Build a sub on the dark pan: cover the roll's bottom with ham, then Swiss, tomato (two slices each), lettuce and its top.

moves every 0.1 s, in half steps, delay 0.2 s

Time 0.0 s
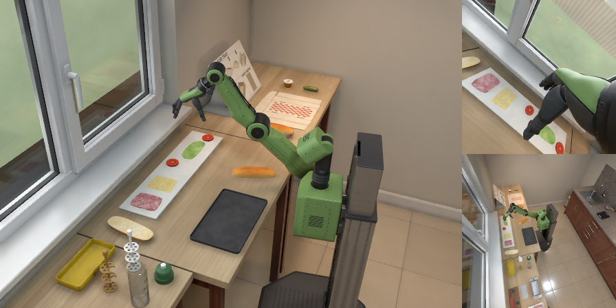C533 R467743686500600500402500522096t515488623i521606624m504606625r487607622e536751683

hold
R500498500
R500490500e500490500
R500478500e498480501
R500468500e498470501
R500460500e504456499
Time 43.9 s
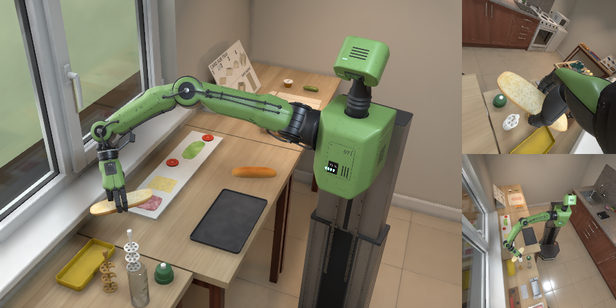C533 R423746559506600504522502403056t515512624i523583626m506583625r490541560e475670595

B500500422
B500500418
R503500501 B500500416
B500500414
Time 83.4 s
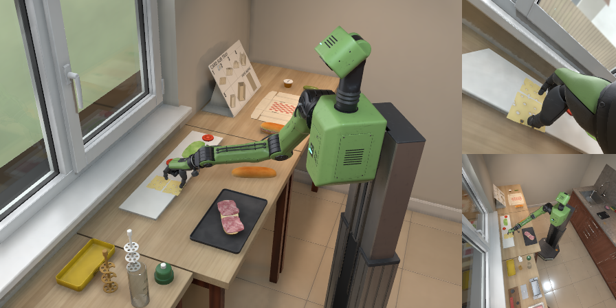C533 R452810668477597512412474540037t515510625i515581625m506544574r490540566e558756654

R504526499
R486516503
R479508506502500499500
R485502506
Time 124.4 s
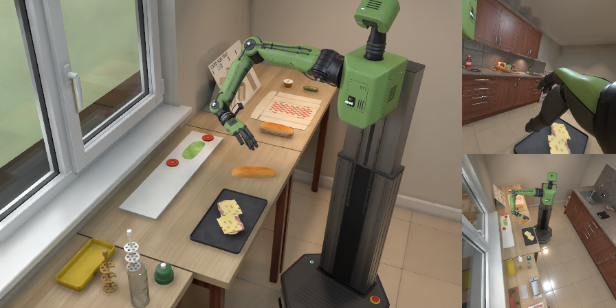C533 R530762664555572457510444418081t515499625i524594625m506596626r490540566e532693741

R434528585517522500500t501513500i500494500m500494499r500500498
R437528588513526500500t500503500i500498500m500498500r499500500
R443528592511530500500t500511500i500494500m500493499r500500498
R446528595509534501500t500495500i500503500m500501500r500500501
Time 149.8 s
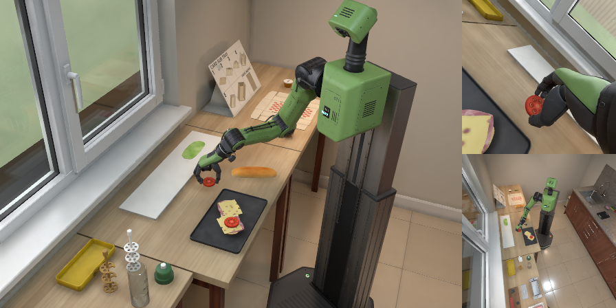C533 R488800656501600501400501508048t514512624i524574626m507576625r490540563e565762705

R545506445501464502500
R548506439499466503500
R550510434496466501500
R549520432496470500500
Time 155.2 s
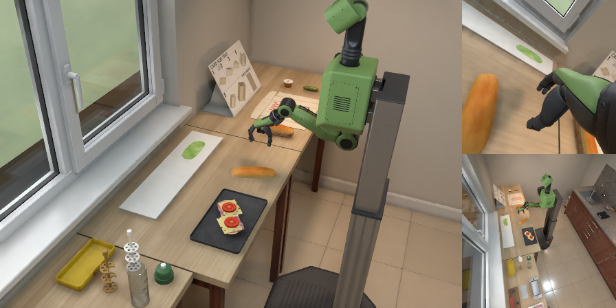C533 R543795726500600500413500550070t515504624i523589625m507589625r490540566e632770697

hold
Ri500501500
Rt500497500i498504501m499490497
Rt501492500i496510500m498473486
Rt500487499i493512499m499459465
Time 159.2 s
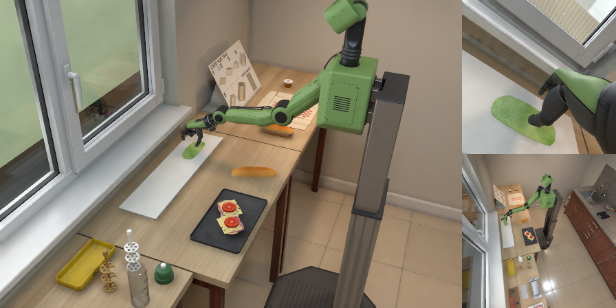C533 R463807742476597506410476536035t515512625i515581625m506544574r490540566e564749709

R499518498
R497534497
R497532497
R499514498
R513506495
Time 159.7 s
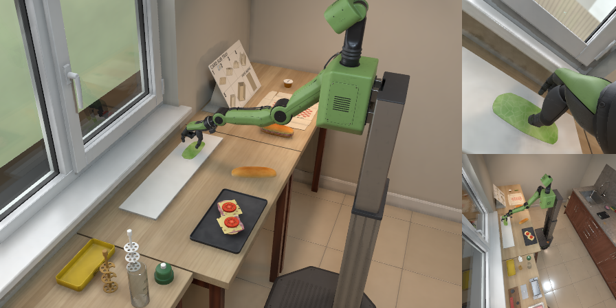C533 R463810742477597506410476536035t515512625i515581625m506544574r490540566e563747710

R528504489
R536504487
R535502485
R533502485t500497500
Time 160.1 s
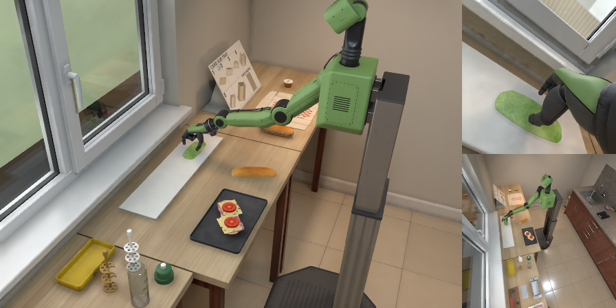C533 R464812742476597506410476536033t515514624i515581625m506544574r490540566e565750709

R533502485t500496500
R533504485500500500500
R531502486
R522498492t499496500
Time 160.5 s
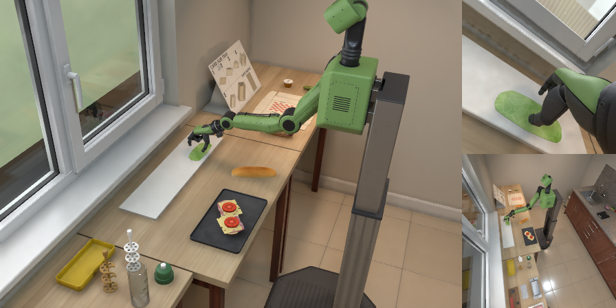C533 R472812738476597506410476536033t515514624i515581625m506544574r490540566e574757705

R515494494
R522488492
R535486485t500501500
R546498481
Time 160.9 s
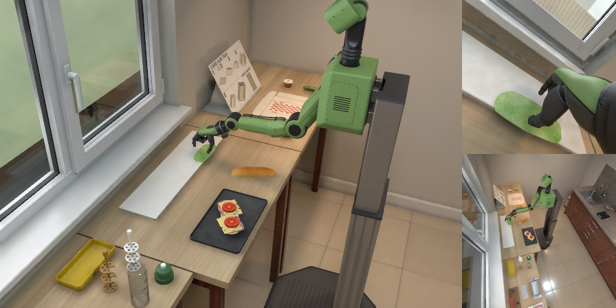C533 R477811736476597506410476536037t515511624i515581625m506544574r490540566e579761703

R542514482
R526524490t500501500
R504524499
R485516506
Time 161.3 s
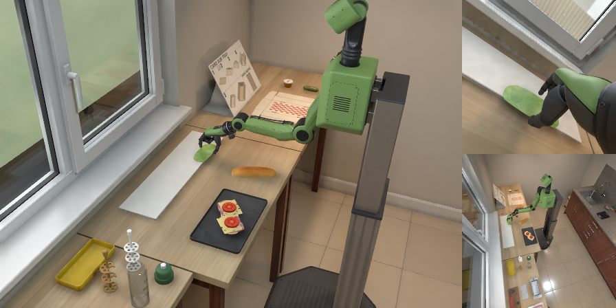C533 R485811733476597506410475536036t515511624i515581625m506544574r490540566e588765699

R478508508
R483500506
hold
hold
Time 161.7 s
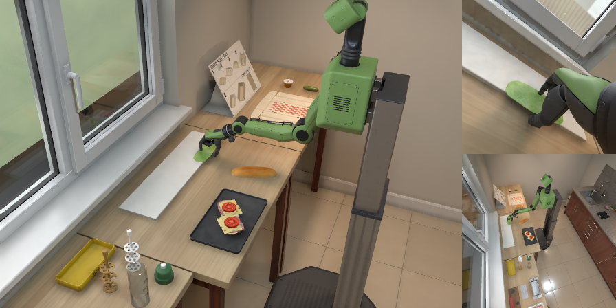C533 R483815734476597506410476536036t515512624i515581625m506544574r490540566e586764700

hold
Rt500504500i500496500
R500500500499500498500t500505500i500495500
R500500500498500494500t500505500i500495500
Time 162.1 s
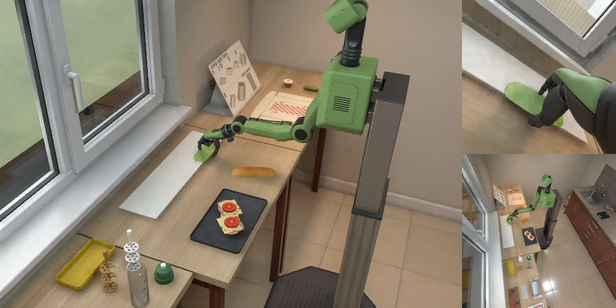C533 R483815734476597506410476536036t515512624i515581625m506544574r490540566e585764700

R500498500497500493500t500504500i500495500
R500496500497500493500t500504500i500495500
R500496500497500493500t500504500i500495500
R498496501496500491500t500504500i500495500
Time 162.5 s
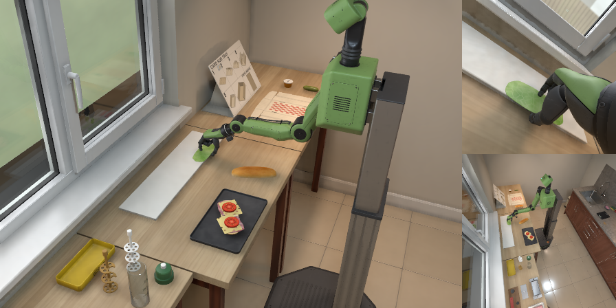C533 R483814734479598505409479536028t515517624i515575625m506544574r490540566e584763701

R498498501496500489500t500504500i500495500
R498498501494500485500t500504500i500495500
R497500499493500481500t500504500i500495500
R496498500490500474500t500504500i500495500
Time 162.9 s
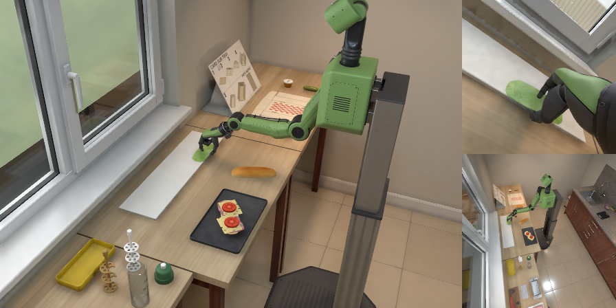C533 R483814734485599503408486536020t515522624i515569625m506544574r490540566e582762702

R496502501488500468500t500505500i500495500
R496500501490500474500t500505500i500495500
R500502500494500483500t500505500i501494500
R504502499t500505500i501494500
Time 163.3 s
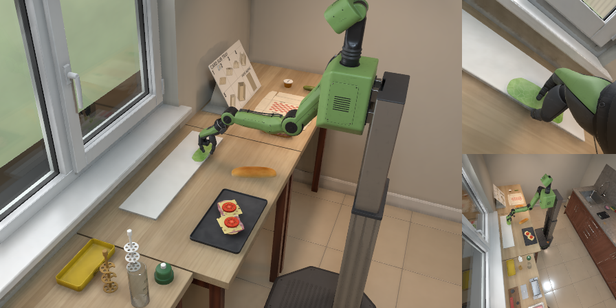C533 R483814734503600496407504537012t515526624i515564626m506544574r490540566e573757705

R506502500500500500500t500505500i501494500
R506502500504500509500t500505500i501494500
R506502498506500517500t500505500i501493500
R505500496508500521500t500506500i501493499
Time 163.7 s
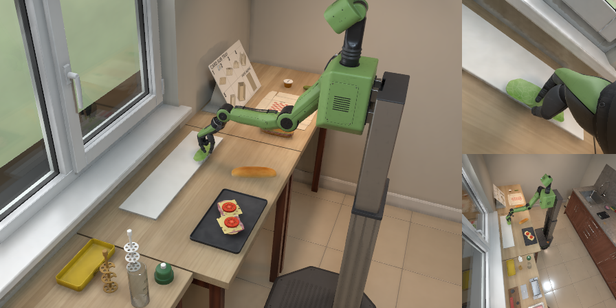C533 R483813734509599493408511537004t515532625i516558626m506544574r490540566e570755706

R505496496508500521500t500506500i501492498
R502492499506500517500t500506499
R500488500506500515500t500507500
R496478501506500517500t500508499i500497499
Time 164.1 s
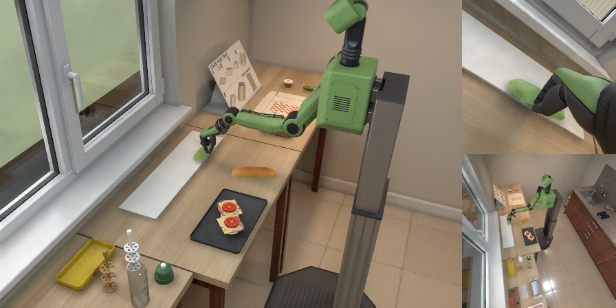C533 R484813733497600498407498537000t515538625i517550625m506544574r490540566e578760703

R496466501507500519500
R494450502507500519500t500506498i500497499
R493436503507500519500t501507497i501494498m500500498r500500498
R491428504507500519500m500500497r500500497
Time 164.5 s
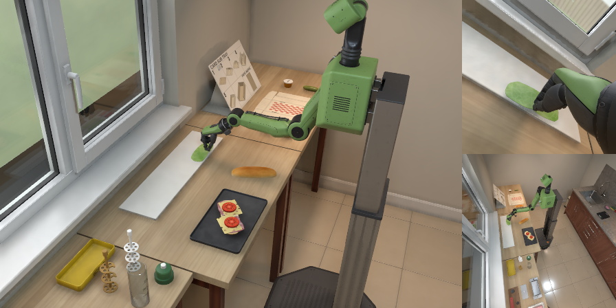C533 R483809734485599503408485537000t515540626i517551626m506544574r490540566e582763702

R493430503507500519500t501505498i501496499m500500497
R496440500506500515500t501504499i500499500m500500499
R499450498504500511500t501505499m500500501r500500501
R502470499t501507498i500496499m500500501
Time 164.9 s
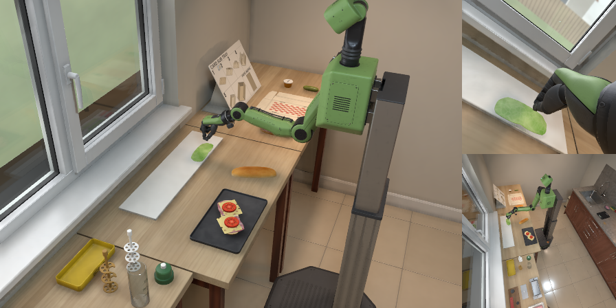C533 R481797735473596507411473536000t514540625i517550625m506544572r490540564e585764700

Rm500500499r500501500
R500500500
Rr500500498
Rt501506498m500500499
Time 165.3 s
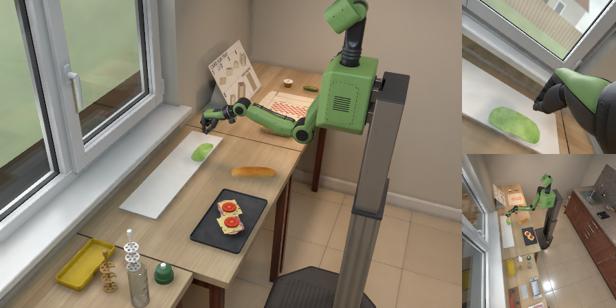C533 R481788735467594509413466535000t515541625i517552626m506544571r490541564e586765700

Rm500500499r500500499
R496504501
R479522508499500498500t501496500i500504501m500500501r500500501
R466544513498500494500t500481501i498520501m500500503r500500503
R463564514496500489500t501475500i499526500m500500504r500499504
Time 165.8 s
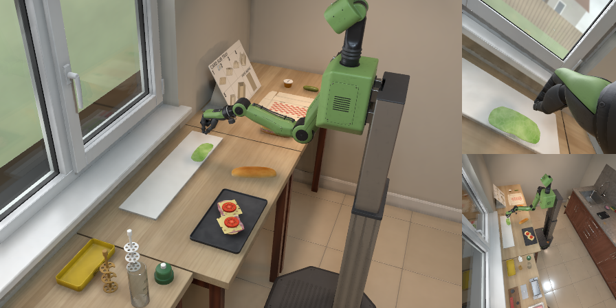C533 R480789735467594509413466535000t515541625i516552626m506544570r490541562e586764700

R469574514495500487500t500477499i499524498
R482564509496500491500i500514499r500500501
R495546504498500494500
R502524499
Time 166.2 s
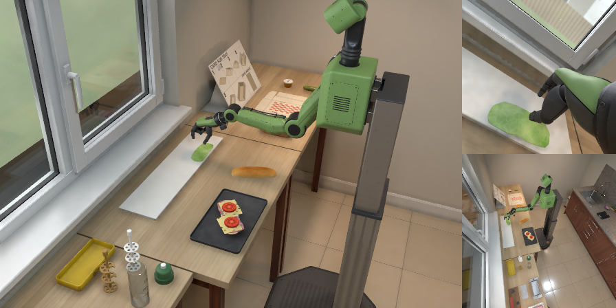C533 R473802738475597507410474536030t515516625i515578625m506544574r490540566e578760703

hold
hold
R500500500
R500504500
R500520500
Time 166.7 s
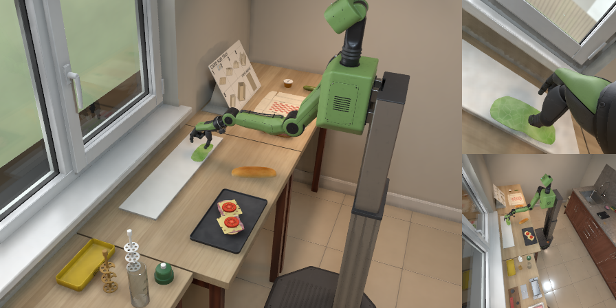C533 R473807738476597506410476536035t515512624i515582626m506544574r490540566e576759704

R498534501
R498530501
R502516499
R513504495
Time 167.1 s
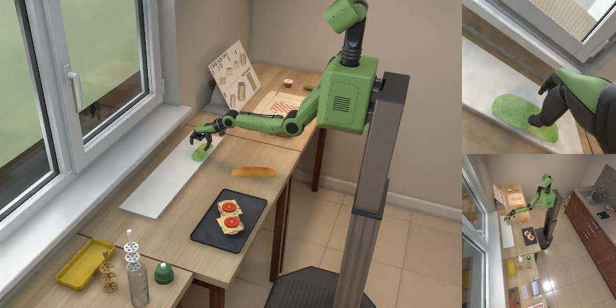C533 R473809738476597506410476536035t515512624i515582626m506544574r490540566e576758704

R522504490
R518498491
R512492493t500497501
R522486492
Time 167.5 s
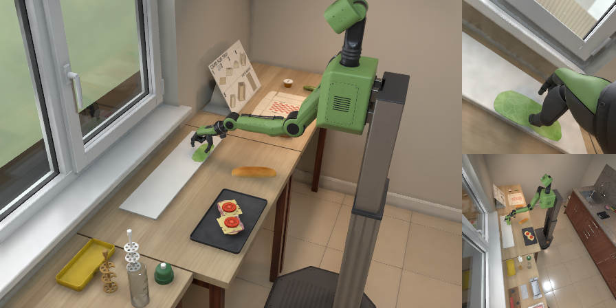C533 R475812737476597506410475536033t515515624i515582626m506544574r490540566e578760703

R537486486t500499500
R549502482
R542516482t500501500
R524526489
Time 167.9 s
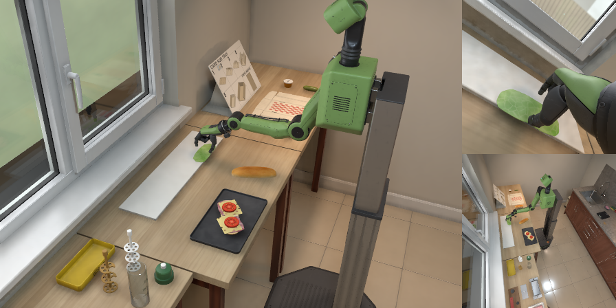C533 R479810735476597506410476536036t515512625i515582626m506544574r490540566e583763701

R503524497
R491516504
R489506504
hold
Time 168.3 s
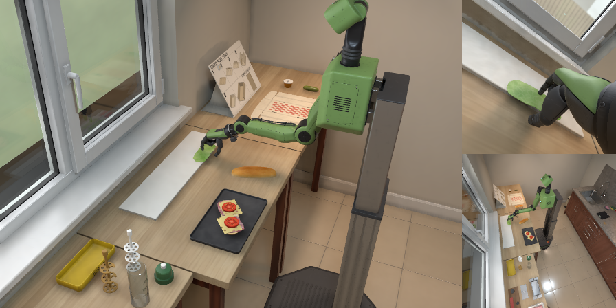C533 R486814733476597506410475536035t515512625i515582626m506544574r490540566e589766699

hold
hold
hold
R504502499501500502500t500504500i500496500
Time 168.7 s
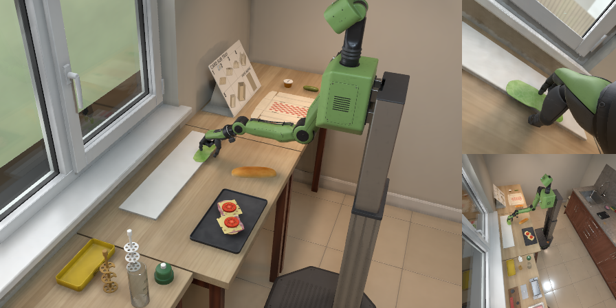C533 R484815733476597506410476536035t515513625i515582626m506544574r490540566e587765700

R506502498
R507502497501500504500t500504500i500495500
R507502497t500504500i500494500
R507502497t500504500i500494500
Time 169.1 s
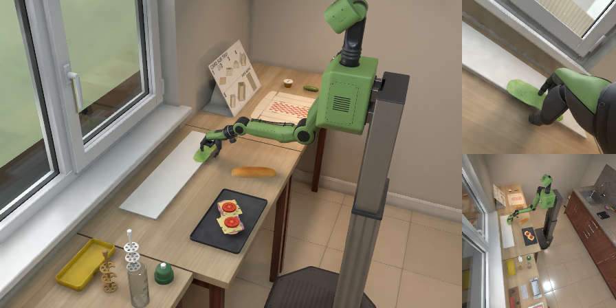C533 R485815733475597506410475536030t515516625i515578626m506544574r490540566e588765699

R506502498499500498500t500504500i500494500
R504504499498500494500t500504500i500493500
R504504499497500493500t500504500i500493500
R504502499t500504500i500493500
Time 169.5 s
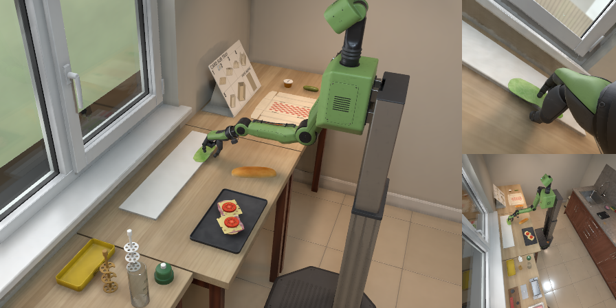C533 R486815732475596507410474536023t515520625i515572626m506544574r490540566e590766699

Rt500505500i500492499
R502504499499500498500t500505500i501491499
R498504501498500494500t500505500i501491499
R494502502494500485500t500505500
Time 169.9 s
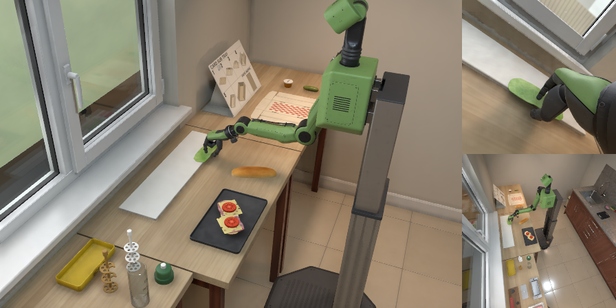C533 R487815732477597506410477536014t515526625i515565626m506544574r490540566e589766699

R491500504491500476500t500505500i500498499
R489500504489500470500t500505500
R489498504489500472500t500505500
R491498504494500483500t500506499
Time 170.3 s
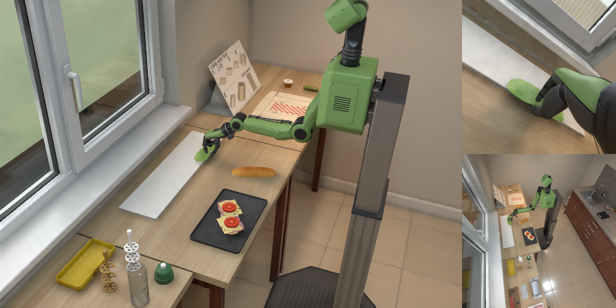C533 R486814733485599502408486537006t516531625i516561626m506544574r490540566e585764701

R493496503t500507499
R496494501502500506500
R498488501504500511500t500504500i500501500
R500478500506500517500t500503500
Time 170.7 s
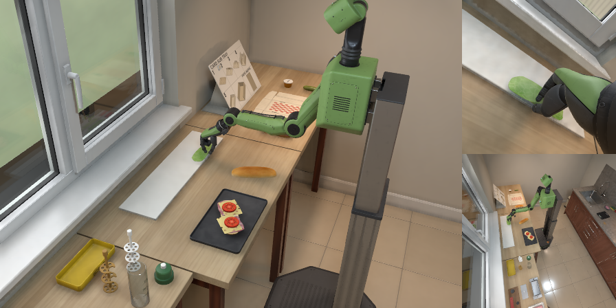C533 R484814733498600498407499537000t516538624i516561625m506544574r490540566e578760703

R496462501508500521500t499503500
R494448502508500522500t499504500i499501500
R491434504508500522500t499504500
R490428502508500521500t500504500
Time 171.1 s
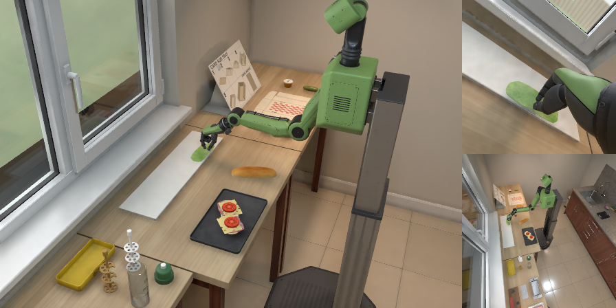C533 R484809734487599502408488537000t515542624i516561625m506544574r490540566e582762702

R492428501508500521500t501500500i500499500
R498436501506500517500t501502498i501496499m500500498r500500498
R501448502504500511500t500498500i500497500m500500501r500500501
R502472499502500506500i500497501m500500501r500500501
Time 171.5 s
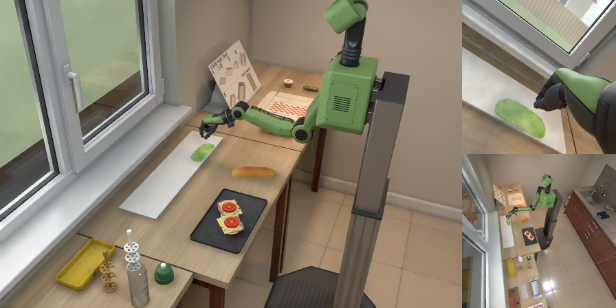C533 R481793734471595508411470535000t515545624i516561625m506544574r490540566e586764700

R500490500m500500501r500500501
Ri501495500
Ri501494500
R497504499501500502500t500492500i500501500
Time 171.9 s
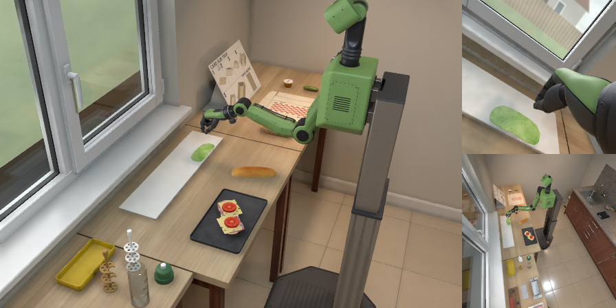C533 R481788735467594509413466535000t515543624i516558626m506544574r490540566e587765700

R482520504502500506500t500484500i499511499
R469542509504500509500t500484500i499513499
R474564510
R489580504
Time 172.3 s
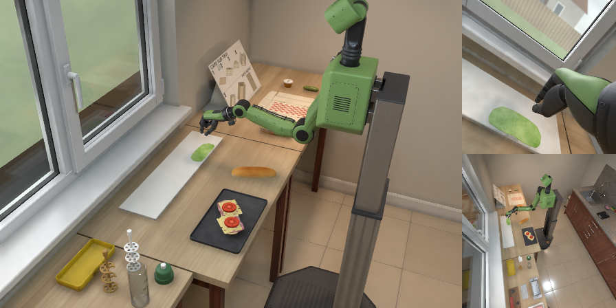C533 R480789735466593510413464535000t515536625i516557627m506544574r490540566e586765700

R498576501
R502566499
R502546499501500502500
R502532499
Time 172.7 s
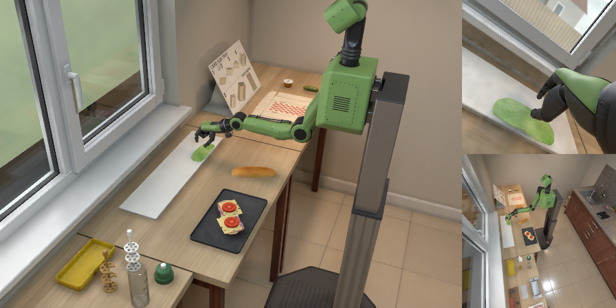C533 R476806736463592511414461534016t515525625i515568626m506544574r490540566e585764700

R501520502
R501514502
hold
R500506500
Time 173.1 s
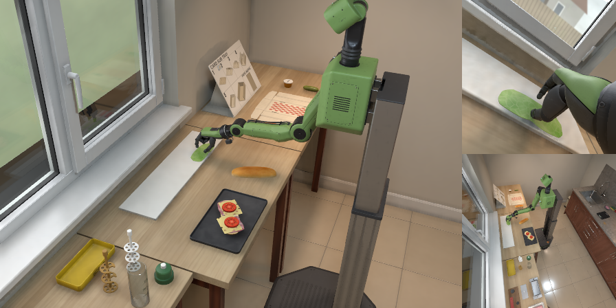C533 R476812736462592511415461534016t515526625i515568626m506544574r490540566e584763701

hold
Rt500498500
R502504499
R507506497
R515504494
R520504490t500496501
